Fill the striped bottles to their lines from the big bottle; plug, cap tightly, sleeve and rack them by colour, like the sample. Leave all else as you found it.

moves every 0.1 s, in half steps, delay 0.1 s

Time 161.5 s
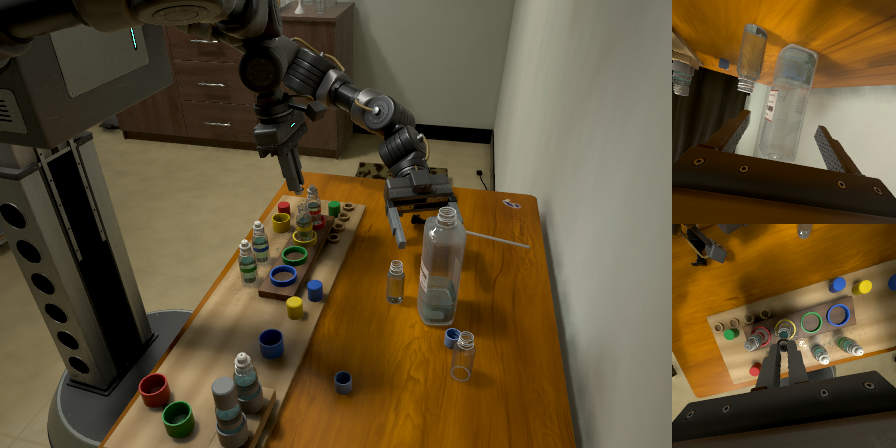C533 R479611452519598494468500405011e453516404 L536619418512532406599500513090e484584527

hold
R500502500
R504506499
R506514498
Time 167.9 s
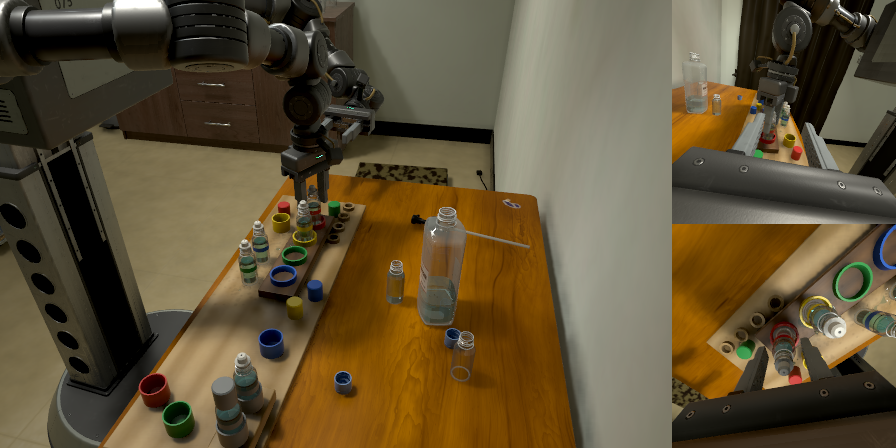C533 R485630466500600500431500428046e456534418 L494607499461500408408500539052e474564598

R498500501
hold
hold
hold
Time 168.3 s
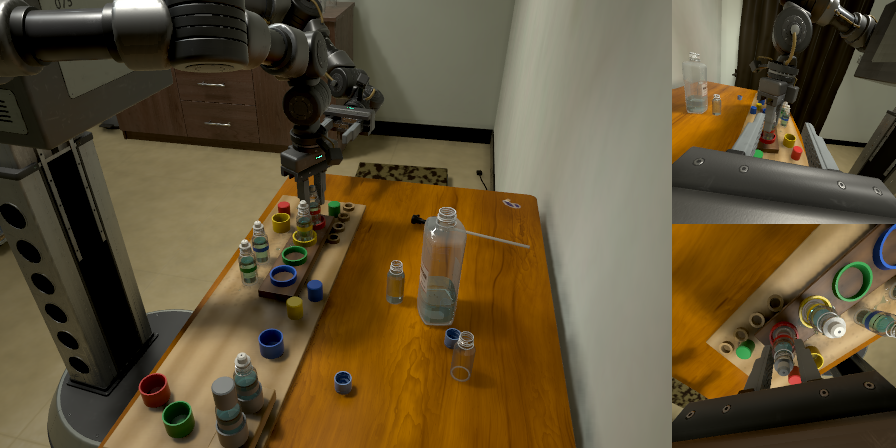C533 R484630466500600500431500428030e456535418 L494607499461500408408500539052e474564598

hold
R500492500
R500480500
R500458500 L497500493
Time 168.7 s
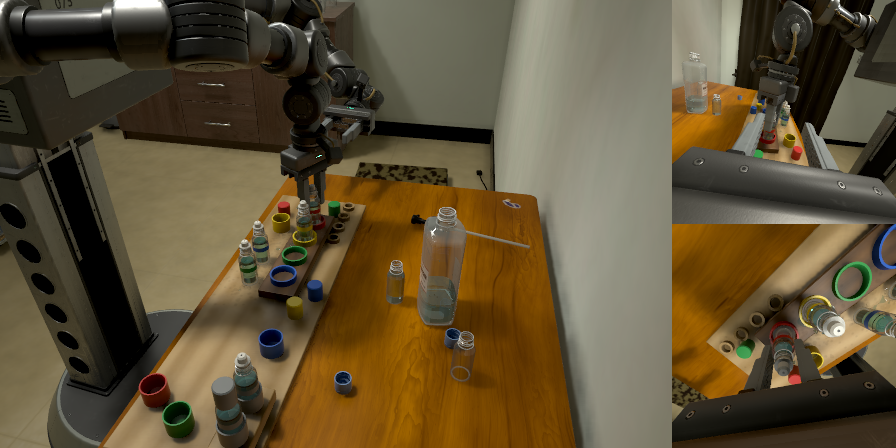C533 R484629466500600500431500428030e456534418 L494607499461500408408500539052e474564598

R500434500 L495500481
R501414497 L490500457
R498406494 L485498431
R497414480e489432481 L481498409
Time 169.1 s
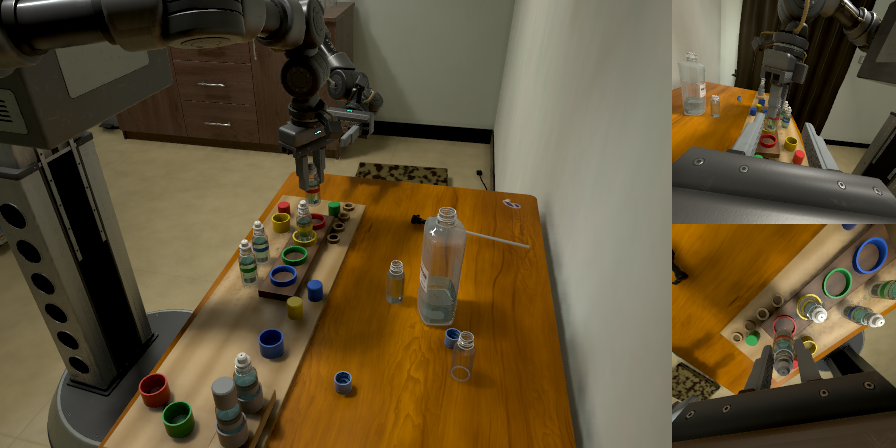C533 R485618466500600500431501428030e456526416 L493607495461500408408500539052e475565597

R494432462e485434467 L481500398
R491456441e484444451 L479500393
R487480426e484466435 L479500393
R488494428e487484437 L477500393e527516430
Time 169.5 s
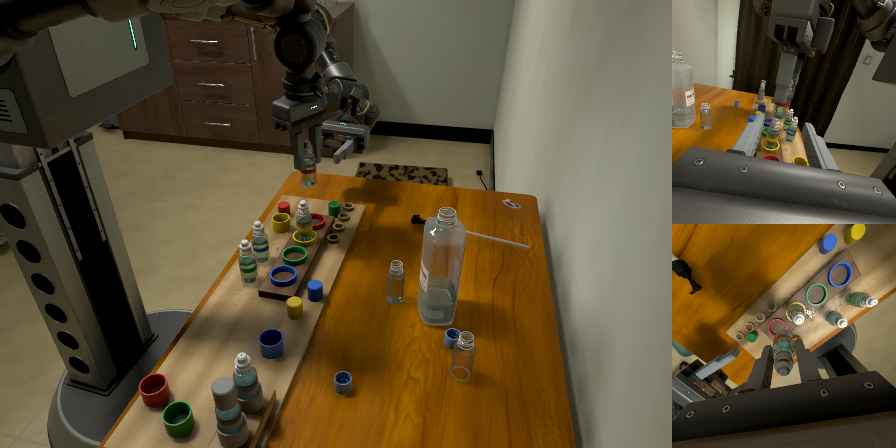C533 R483604459500600500431500428030e453513410 L489607475460500408408500540052e481569586

R490498446 L475500398e525516429
R495500470 L473500405
R498500488 L471500417
L471498430
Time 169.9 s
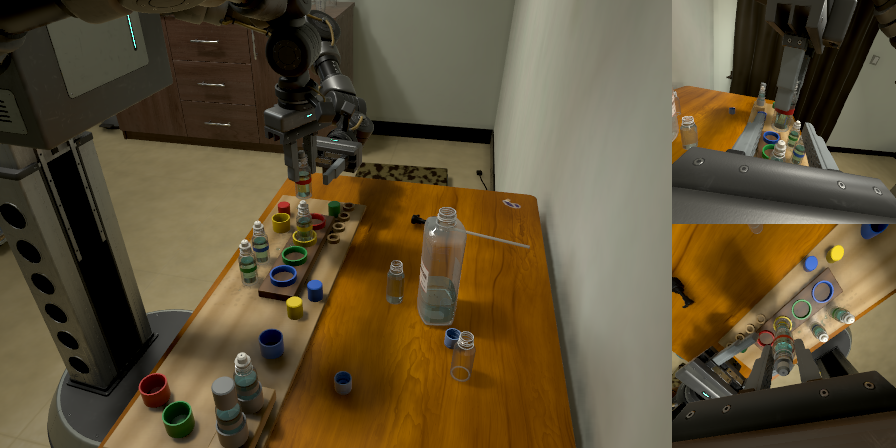C533 R482603447500600501431501428030e451511399 L484607452460500408408500540052e485573571

L474498442
L482498458
L488500473
L495500487
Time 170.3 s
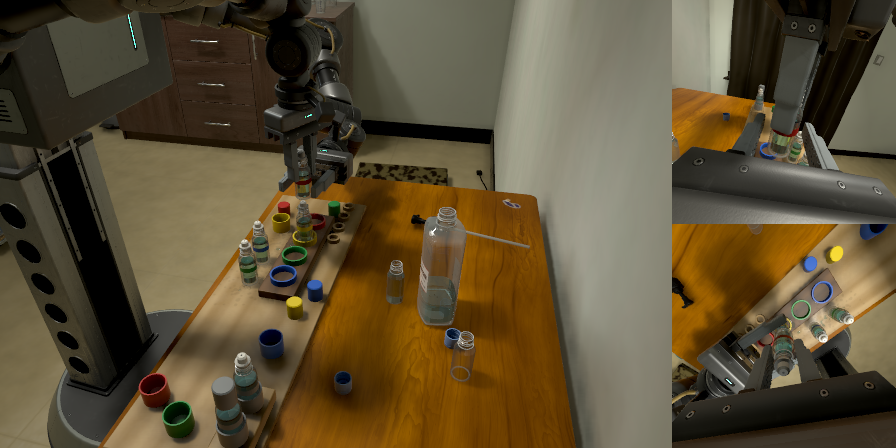C533 R482603447500600500431500428030e451511399 L479607441461500408408500539052e487576562

hold
L500500500
hold
hold
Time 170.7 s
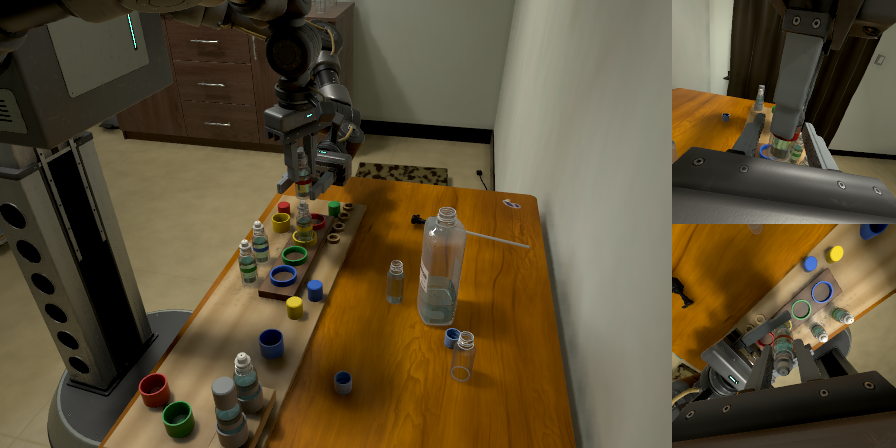C533 R482603448500600500431500428030e451511399 L479607440461500408408500539052e487576561

hold
L498500501500500500467
hold
hold
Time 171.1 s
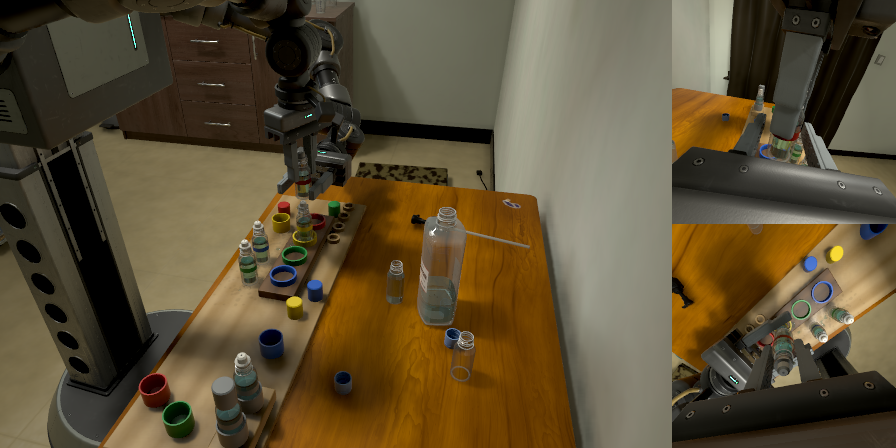C533 R482603448500600500431500428030e451511399 L479607440461500408408500539043e487576561

hold
hold
R502500499500500500511
hold
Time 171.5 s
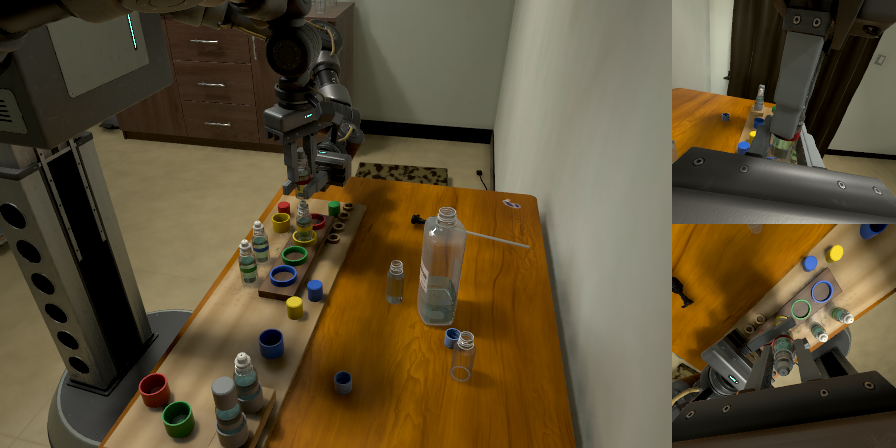C533 R481603448500600500431500428030e451511399 L479607440461500408408500539029e487576561

hold
hold
R498496501
R498486501
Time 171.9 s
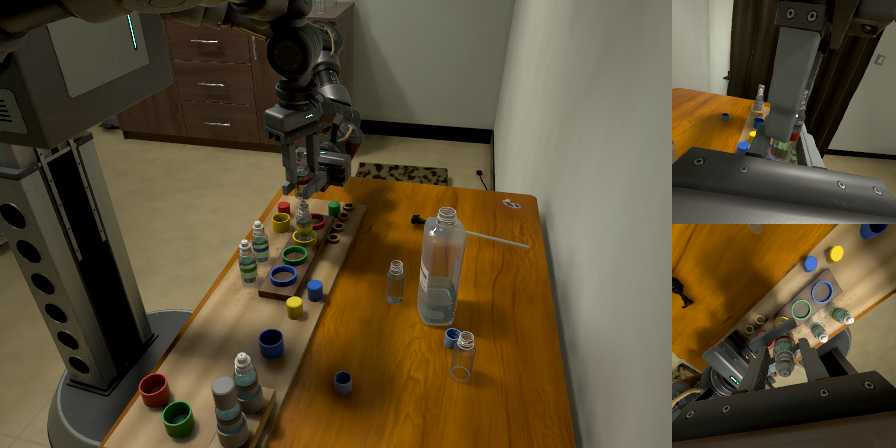C533 R482603447500600500431500428041e451511399 L478607440461500408408500539029e487576561

R500468500
R500444500
R500428500 L501498502
R499434498e481446507 L504498511
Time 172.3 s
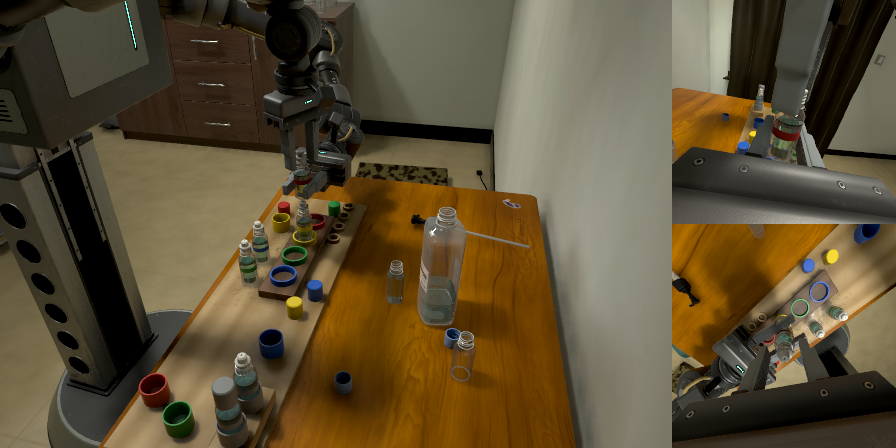C533 R482595448500600501431500428041e450507399 L479607440461500408408500539029e487576561

R498454501e481448511 L512500526
R496484506500490500500e489466515 L522500552
R494508513500476500500e499492515 L531500572
R490530525500454500500 L536498585
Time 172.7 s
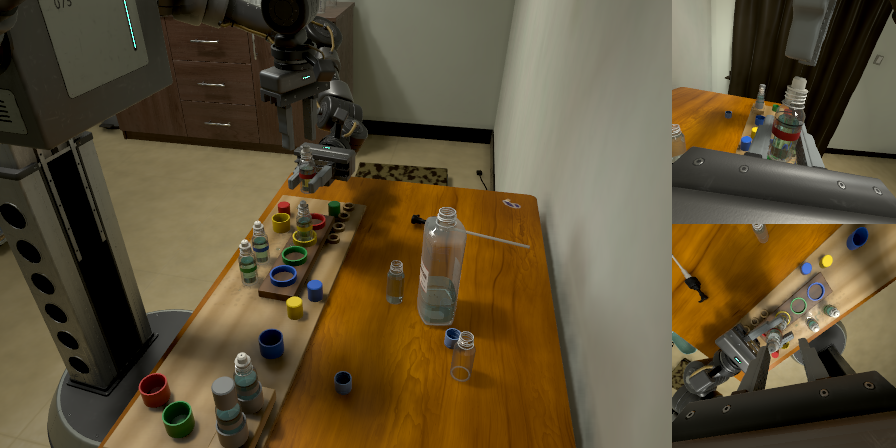C533 R481588448500600500434500425041e446498400 L482607447461500408408500539029e487575565

R486544537500436500500e516526526 L538500590500500500500
R484554542500422500500e519532533 L539500592
R481558546500416500500 L539500592
R481560546500414500500 L537498587
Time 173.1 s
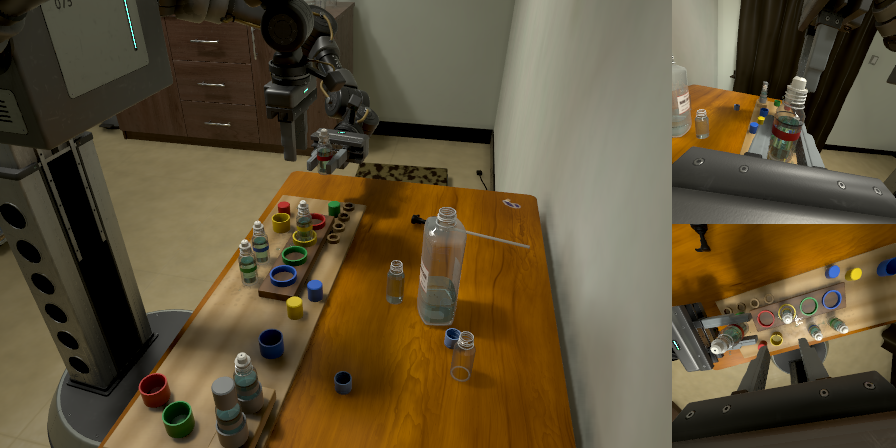C533 R479597455500600500474500403041e449502405 L489607466461500408408500539029e484571578

R480560548500412500500 L535498581
R480560548502412499500 L526500563
R480560548502412499500 L516500543
R481560546500412500500 L507500519
